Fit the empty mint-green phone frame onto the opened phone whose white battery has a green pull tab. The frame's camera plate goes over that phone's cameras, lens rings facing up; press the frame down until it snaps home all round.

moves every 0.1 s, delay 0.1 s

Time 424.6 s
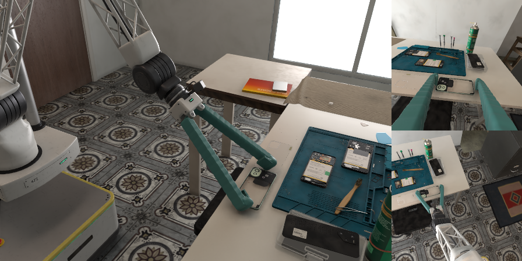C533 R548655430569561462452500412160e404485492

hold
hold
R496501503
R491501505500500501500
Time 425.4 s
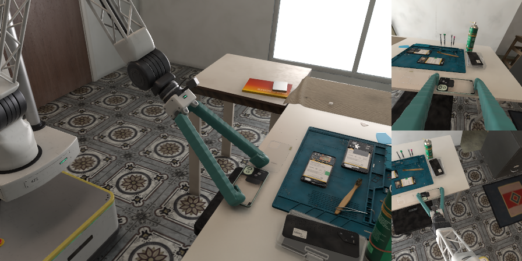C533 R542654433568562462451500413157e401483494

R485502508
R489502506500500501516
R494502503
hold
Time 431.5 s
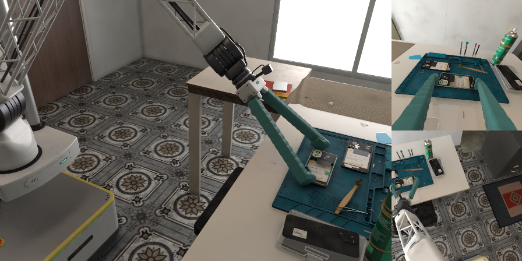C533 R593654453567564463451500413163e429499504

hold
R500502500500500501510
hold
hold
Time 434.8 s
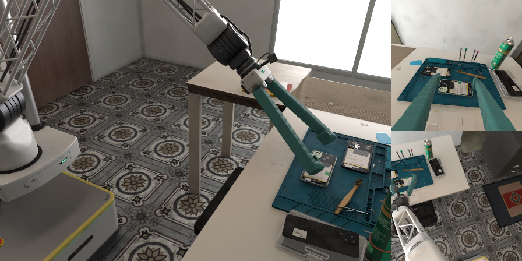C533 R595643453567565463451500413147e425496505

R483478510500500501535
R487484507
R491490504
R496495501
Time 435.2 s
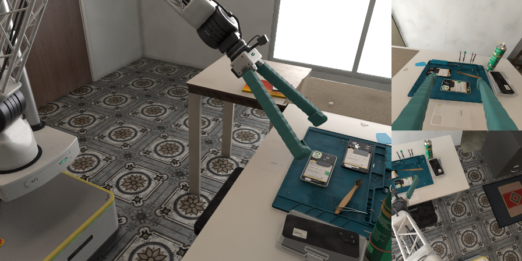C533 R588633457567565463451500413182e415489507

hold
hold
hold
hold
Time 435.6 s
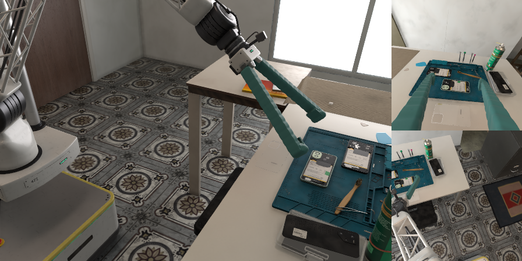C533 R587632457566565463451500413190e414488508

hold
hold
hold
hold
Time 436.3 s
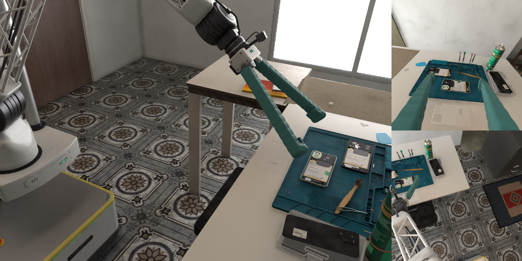C533 R587632457566565463451500413190e414488508

done
